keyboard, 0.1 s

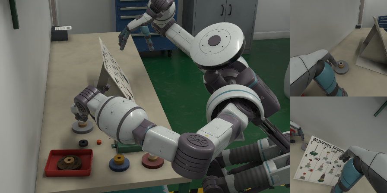R -38 674 1765, 0 100 0, -100 0 9, 119, tips 21 -14 152, 30 130 154, 6 130 154. L -228 872 1405, 26 90 34, 81 -1 -59, 65, tips 21 0 153, 21 -116 155, 9 -55 93. Camera 961, 0 47 88, 100 0 0

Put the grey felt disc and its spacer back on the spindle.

L> a17 f2 w15 z6
